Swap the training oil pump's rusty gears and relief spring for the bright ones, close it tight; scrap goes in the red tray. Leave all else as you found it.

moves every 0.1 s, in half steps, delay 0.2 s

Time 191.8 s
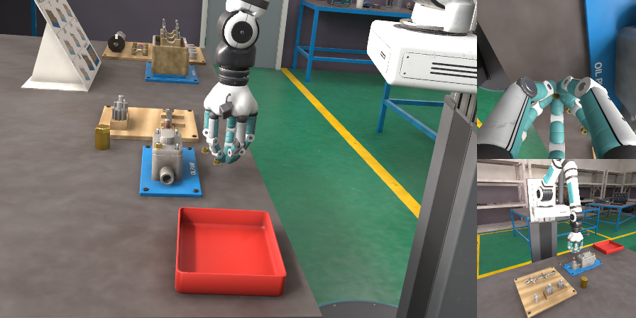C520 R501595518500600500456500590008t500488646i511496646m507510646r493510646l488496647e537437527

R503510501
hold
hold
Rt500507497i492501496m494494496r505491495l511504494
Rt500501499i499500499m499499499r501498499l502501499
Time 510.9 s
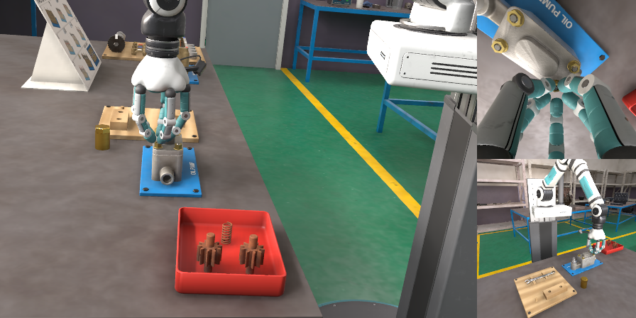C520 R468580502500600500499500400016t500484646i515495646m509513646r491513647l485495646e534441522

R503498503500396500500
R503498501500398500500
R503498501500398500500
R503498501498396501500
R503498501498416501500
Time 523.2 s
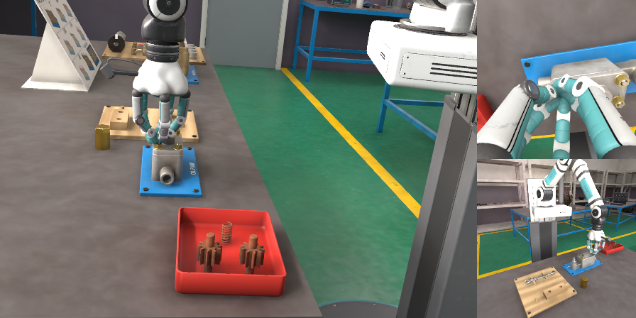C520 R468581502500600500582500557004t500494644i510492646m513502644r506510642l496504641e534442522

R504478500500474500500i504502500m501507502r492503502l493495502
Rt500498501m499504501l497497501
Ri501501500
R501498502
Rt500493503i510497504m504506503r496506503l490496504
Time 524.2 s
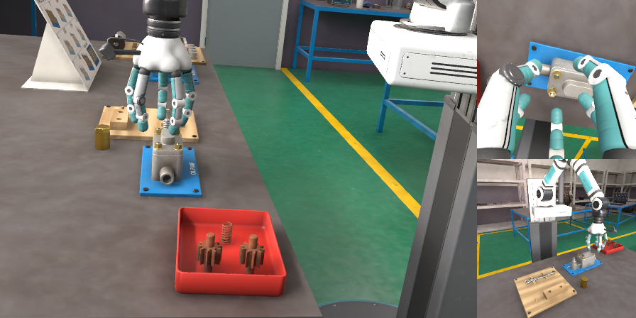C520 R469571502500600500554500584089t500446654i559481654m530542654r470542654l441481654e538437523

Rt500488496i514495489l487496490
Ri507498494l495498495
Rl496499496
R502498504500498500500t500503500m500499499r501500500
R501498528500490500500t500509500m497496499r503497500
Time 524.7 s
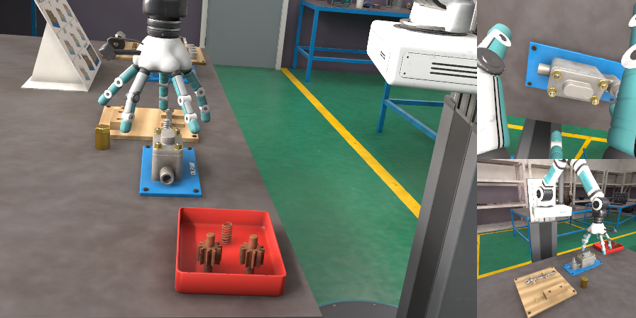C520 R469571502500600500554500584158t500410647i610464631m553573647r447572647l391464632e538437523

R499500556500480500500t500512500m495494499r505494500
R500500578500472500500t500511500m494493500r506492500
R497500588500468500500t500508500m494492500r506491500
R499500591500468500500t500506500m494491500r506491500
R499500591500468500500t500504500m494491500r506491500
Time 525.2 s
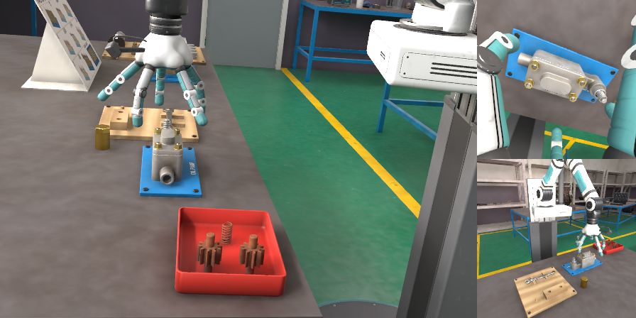C520 R468572515500600500540500592143t500423647i613464629m547566647r453565647l391465633e538436528

R497498592500468500500t500504500m494491500r506491500
R497498592500468500500t500505500m493491500r506491500
R498500590501468502500t500506500m493491500r506491500
R498500590503468501500t500507500m493491500r507491500
R499500591502466499500t500508500m493490500r507491500
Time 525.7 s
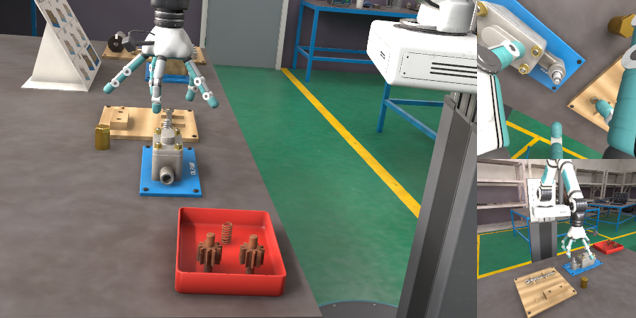C520 R467572540500600499510501599117t500431647i613464629m538552647r462552647l391465633e537435540

R499502591500466500500t500508500m493490500r507491500
R498516585500468500500t500508500m493490500r507491500
R498534579500468500500t500508500m493490497r507490497
R498550557501470502500t500509500m493490493r507490493
R500560532503474501500t500510499m493491489r507490489
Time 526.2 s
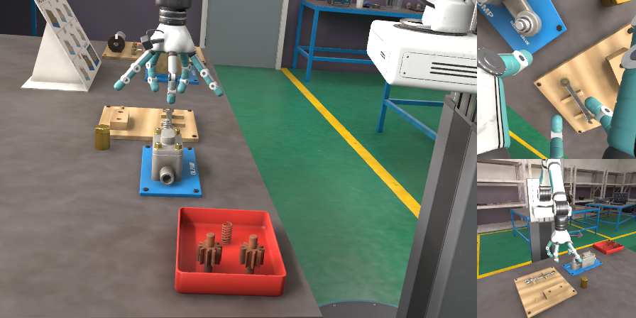C520 R466575564500600499479501598087t500442647i613464629m528539647r471540647l391465633e536437551

R503544512503482501500t500511499m494491488r506491488
Rt500511495m494492492r506492492
Rt500511492m498497496r503497496
Rt500511489m498497499r503497499
Rt500511490
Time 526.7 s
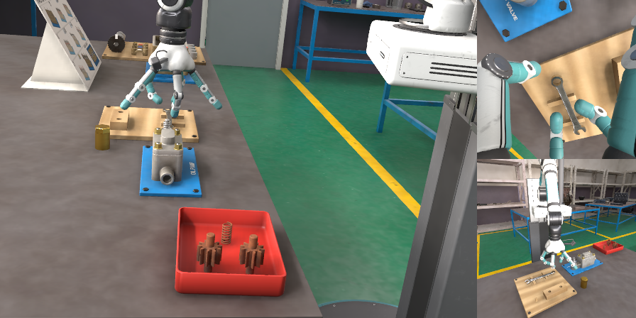C520 R466585570500600500463500593053t500458644i613464629m518525633r482525634l391465633e530445556

Rt500508496m499498499r501498499
Rt500504500i497501502m496494497r504494497l498499498
Rt500496502i500500499m500499500r500499500l496499496
Rt500499498i501500499
R501500502t500502497
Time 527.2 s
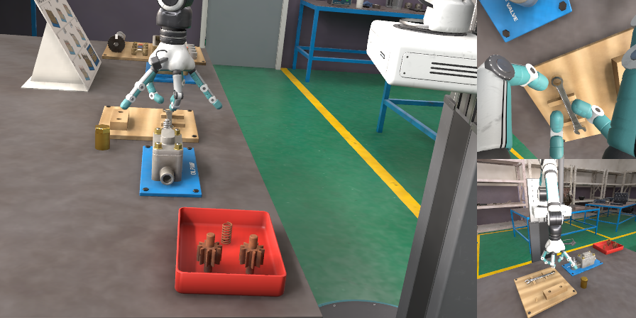C520 R466585570500600500463500593038t500470635i611464631m516521631r485521632l391465633e530444556

R503522503500512500500t500505496i500500501m498498498r502497498l497499497
R507550506500528500500t500499499i500499500m500501500r500501500l496498496
R507556506500526500500t500501500
R504546505498516501500
R503534501l496499496
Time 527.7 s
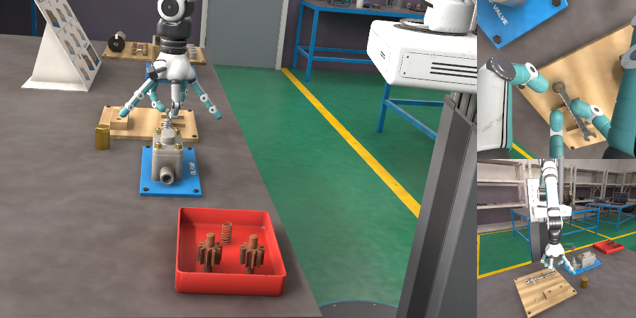C520 R466592571500600500475500597038t500471632i613463629m515521631r485521632l391464632e528448557

R503528501
R502516499i500501500
hold
hold
hold
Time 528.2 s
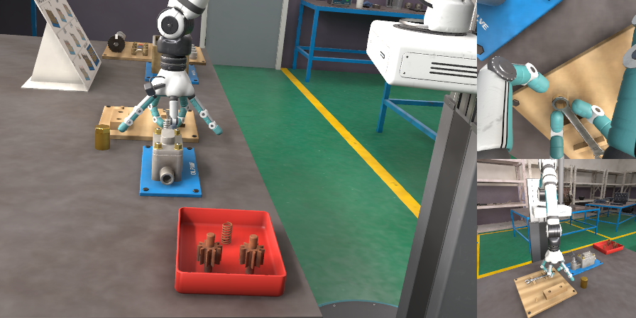C520 R467600571500600499479501598040t500472633i612463629m516522632r484523632l389464631e524454558

Rt500501500r500499500l498499498
Rt500505500m498497500r502496500
hold
Rt500505500m497496500r503496500
Rt500504500m497496500r503496500
Rt500504500r503496500l499500499
Rt500504500m500501500r500501500
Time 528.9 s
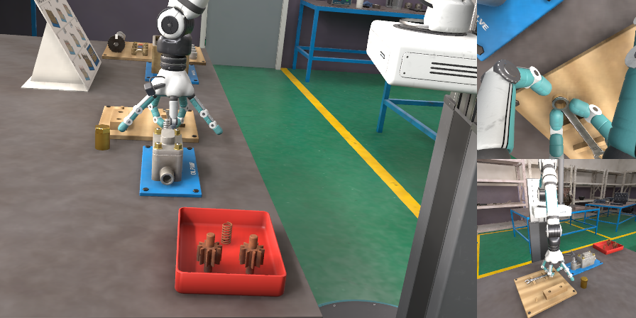C520 R467600571500600499479501598031t500477633i613464629m514519632r486519633l388463630e524454558

Rt500504500m500501500r500501500
Rt500504500
Rt500505500m500501500
Rt500505500
Rt500505500
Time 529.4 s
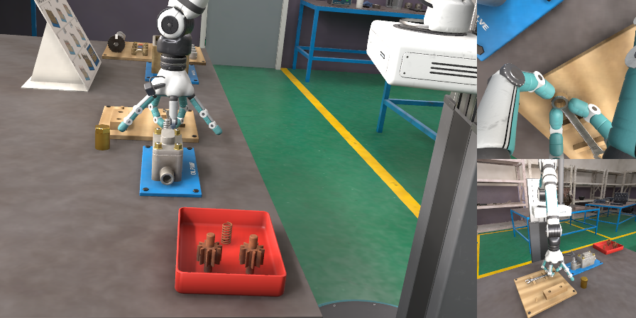C520 R467600571500600499479500598026t500483633i613464629m514519632r486518633l389464631e524454558

Rt500505500
Rt500505500
Rt500504496i499500501m497496497r503496497l499500499
Rt500509491i496501504m493491493r507491493l502501501
Rt500513487i494502505m490486489r510487489l505501504
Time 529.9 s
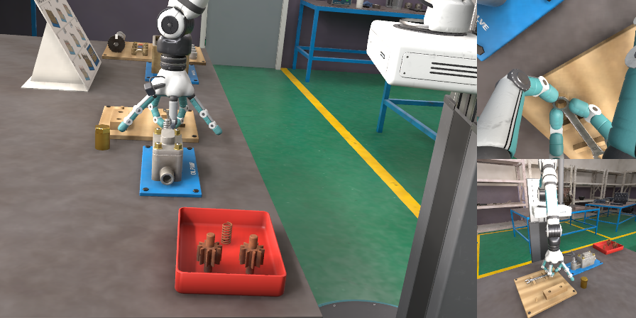C520 R467600571500600499479500598022t500490633i613464629m514520633r487518633l389464631e524454558

Rt500512489i494502505r509489491l506502505
Rt500513489i494502505m489487490r510489492l505501504
Rt500514488i494502505r511489491l503501502
Ri494502504m489487489l502501501
Rt500515487i503499497r512489490l494498495
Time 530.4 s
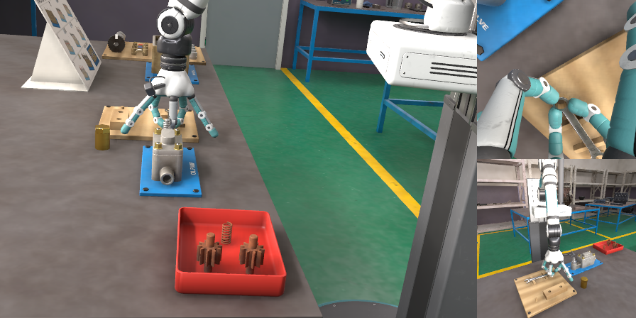C520 R467600571500600499479501598018t500491631i606466635m514518632r487515631l398467639e524454558

Rm490488490l495498495
Ri508497493l494498495
Ri507498494r510490491l495498495
Rl493498494
hold
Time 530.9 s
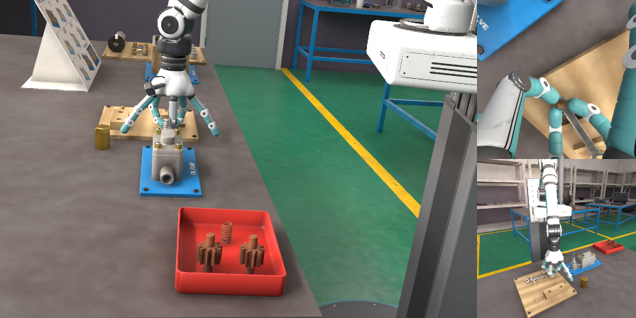C520 R467600571500600499479501598018t500491632i608465633m514518632r487515632l394465635e524454558

Rm491489491
hold
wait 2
R503490501
R503480501
R501472502
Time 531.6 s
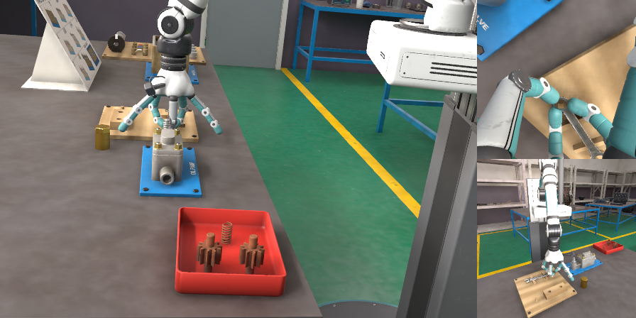C520 R467600571500600499479500598018t500491632i612464630m514518632r487515632l388464630e524454558

R503468501
R503454501
R503440501502500499500
R501422502
R500418500
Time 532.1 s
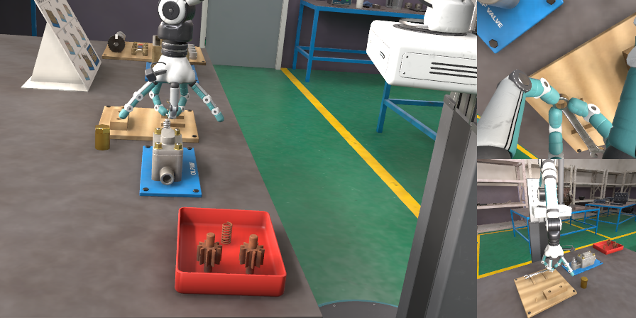C520 R467591571500600499479500598018t500492632i612464630m514518633r487515632l388464630e528449558

R502446499
R503482501
hold
hold
R523498488500486500500
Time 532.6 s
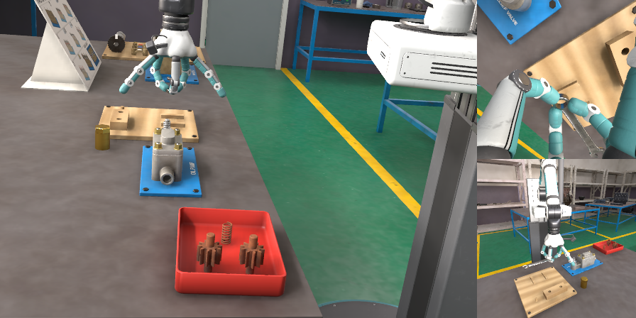C520 R467578571500600500479500598018t500492632i612464630m514518633r487515632l388464630e534440556

R549496478501468502500
R567496473502458504500
R574500474501452502500
R578502479501444502500
R582500484501438502500
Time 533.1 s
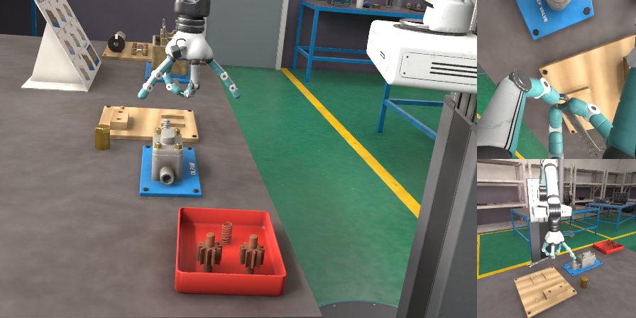C520 R477578566499600500456499590018t500492632i612464630m514518633r487515632l388464630e538435554

R582500490501434502500
R580502500501432502500
R571502510501428502500
R561500516502424499500
R550500523502422499500
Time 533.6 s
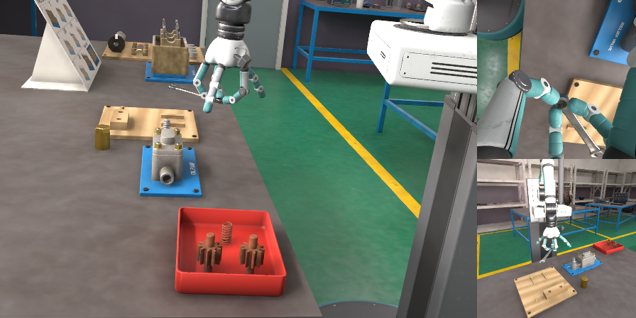C520 R497579563497600500416497554018t500492632i612464630m514518633r487515632l388464630e548427553

R537498526500420500500
R518498529500420500500
R503498529500420500500
R489498526500422500500
R476500521501424502500
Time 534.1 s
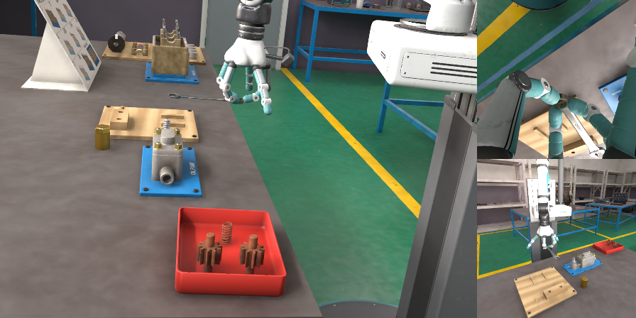C520 R508579570497600498403497476018t500492632i612464630m514518633r487515632l388464630e552425556

R462500513501426502500
R455498506500430500500
R450496499500434500500
R447496492501440502500
R446498485501446502500
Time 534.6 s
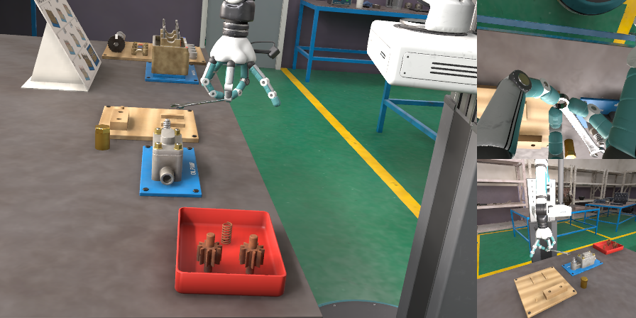C520 R499579574500600496441497419018t500492632i612464630m514518633r487515632l388464630e548428559

R451500481499452503500
R461512484498464501500
R473522487500474500500
R486530493501486502500
R497532497
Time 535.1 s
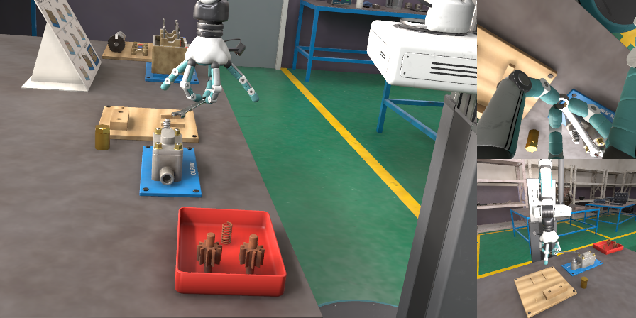C520 R486581570501600496482497402018t500492632i612464630m514518633r487515632l388464630e541433557

R503520501
hold
R503498501498500501500
R502498499
hold
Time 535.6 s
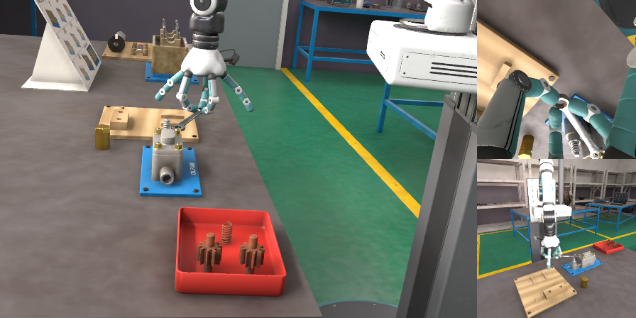C520 R484586569500600497486497401018t500492632i612464630m514518633r487515632l388464630e537437557

hold
R501496497
R501496493
R503498490
R503498490
R501498493
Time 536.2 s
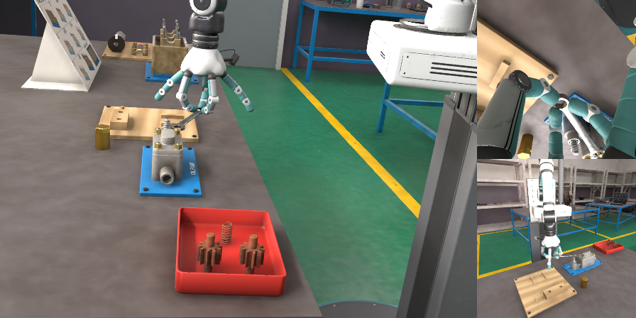C520 R484586568500600496486496401018t500492632i612464630m514518633r487515632l388464630e537437557

hold
hold
hold
R503498497
R503498490
R502498488
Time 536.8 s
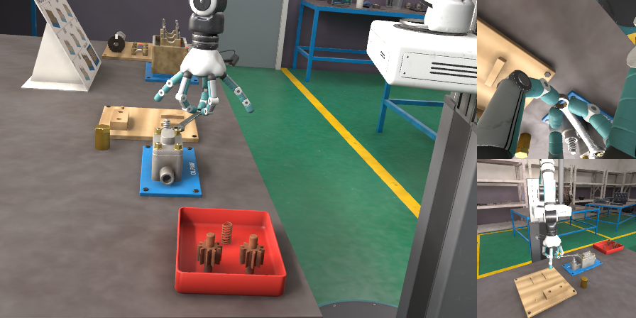C520 R484586566500600496486496401018t500492632i612464630m514518633r487515632l388464630e537437556

R502498488
hold
hold
hold
R519496492498512501500
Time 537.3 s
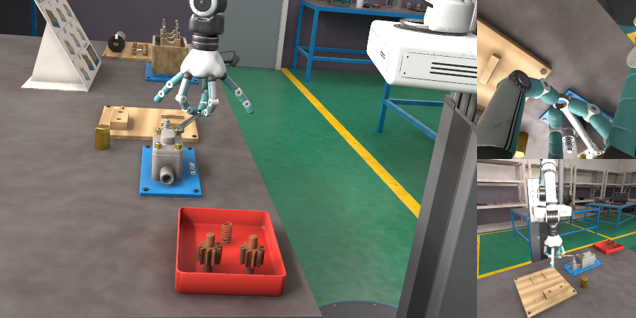C520 R485586564500600496486497401018t500492632i612464630m513518633r487515632l388464630e537437555

R534496488498526501500
R539498484500530500500
R540498481500530500500
R537498480498530501500
R538498478498530501500
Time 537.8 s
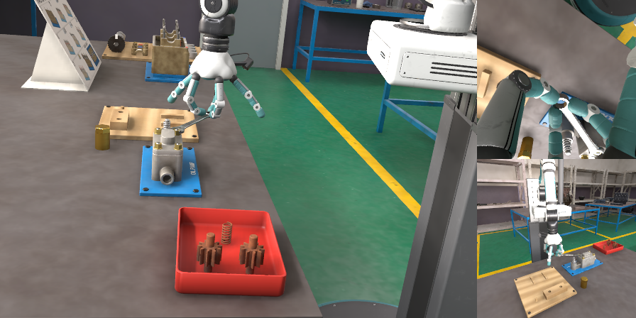C520 R491586562500600496469497405018t500492632i612464630m513518633r487515632l388464630e539435554

R535498475500530500500
R534498473500530500500
R532498472500532500500
R528496473498530501500
R518498482498518501500
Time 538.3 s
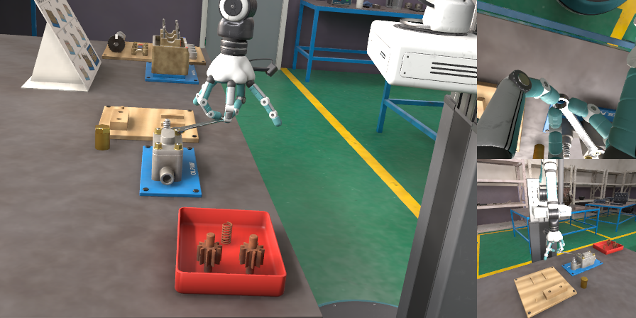C520 R501586556499600497444496417018t500492632i612464630m513518633r487515632l388464630e542431551

hold
hold
hold
R510496487500512500500
R520496475500522500500
R524498469500526500500
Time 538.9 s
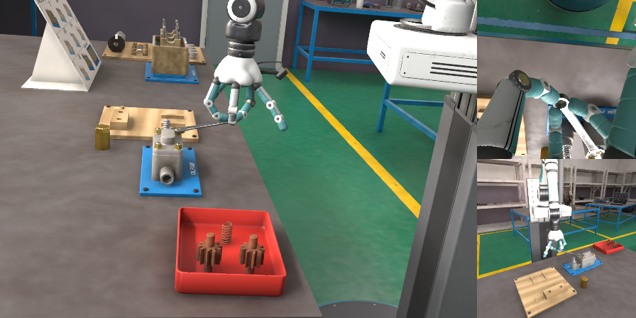C520 R504586553498600496435496424018t500492632i612464630m513518633r487515632l388464630e544430549

R521498467499528503500
R519498468499528503500
R519498466500526500500
R516498465500526500500
R515498463498528501500
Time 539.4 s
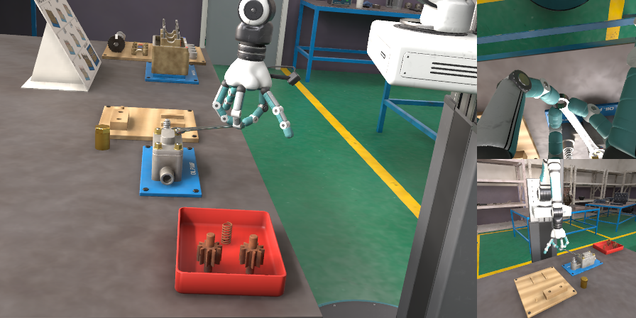C520 R509586546497600497419496441018t500492632i612464630m513518633r487515633l388464630e546428545

R513496464498528501500
R510496468500526500500
R506498478500516500500
hold
hold
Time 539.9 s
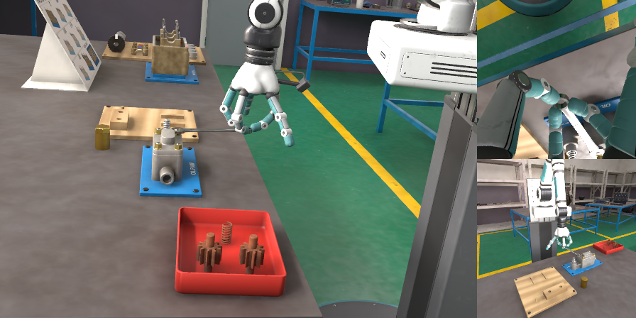C520 R513586537497600498407497463018t500492632i612464630m514518633r487515633l388464630e547427539

hold
R503498481499514503500
R506498463499528503500
R506498452500532500500
R503498454500532500500
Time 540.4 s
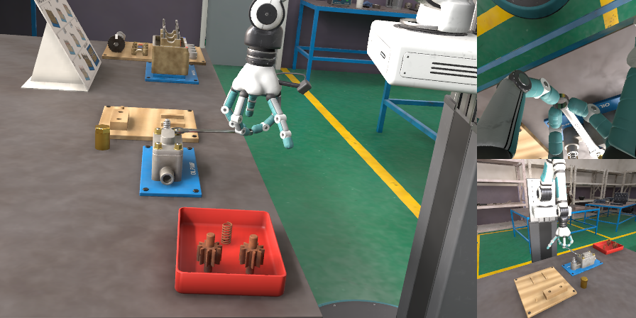C520 R514586534497600498405496469018t500492632i612464630m514518633r487515632l388464630e547427538

R501498454500532500500
R498496453498532501500
R494496453499534503500
R493498455501532502500
R495498472498518501500
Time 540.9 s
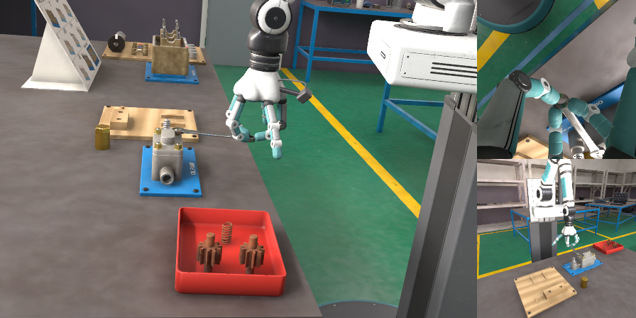C520 R514586522497600499400497498018t500492632i612464630m513518633r487515632l388464630e548427530

R497498488498506501500
hold
hold
R493496483501512502500
R490496470501522502500
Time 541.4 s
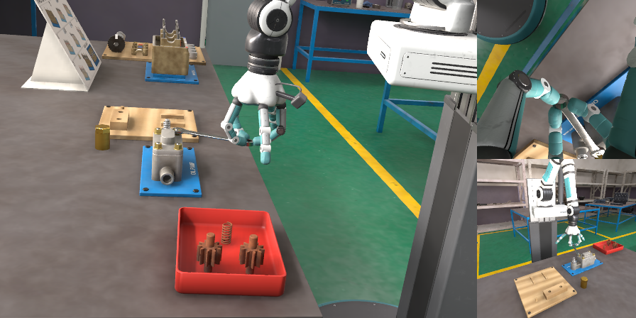C520 R514586517497600500401497513018t500492632i612464630m513518633r487515633l388464630e548428526

R492498475498516501500
R495498489498506501500
hold
hold
R500498504499496503500
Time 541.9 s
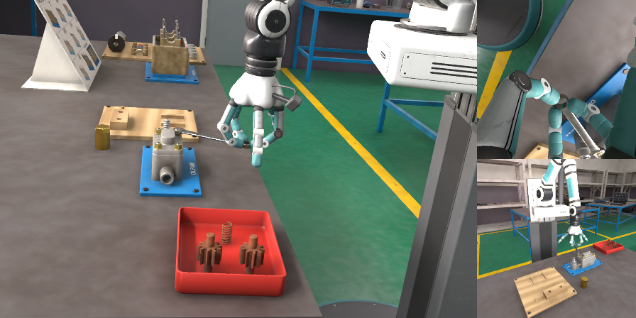C520 R513586513497600500403497523018t500492632i612464630m513518633r486516633l388464630e548428524

R502498510499492503500
R504496509
R508496503
R516498502500500500500
R524498501
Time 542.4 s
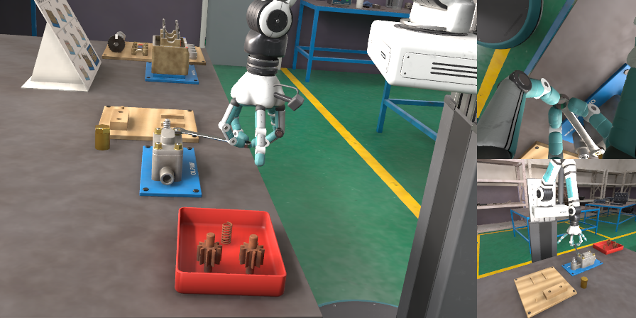C520 R513586514496600499402496520018t500492632i612464630m514518633r487515633l388464630e548428525

R531498502
R529498501
R520500501
hold
R501498502
